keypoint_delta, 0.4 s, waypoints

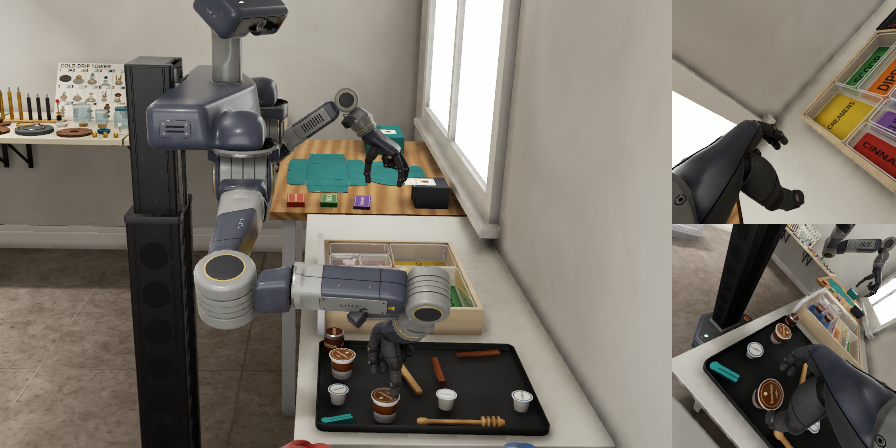R 101 670 1127, 0 100 0, -28 0 96, 61, tips 15 9 124, 23 85 125, 6 85 125, -10 40 66, -21 39 60. L 143 549 1949, 0 100 0, -97 0 24, 70, tips 15 -4 124, 24 -89 126, 6 -89 125, -10 -40 66, -21 -39 60. Base. Camera 1531, 1 33 94, 100 -2 0

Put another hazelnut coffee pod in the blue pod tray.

R500538499498501504501501496t500500500i500500500m500500500l500500500 L500500500496500500505500498t500500500i500500500m500500500r500500500l500500500 B500500500
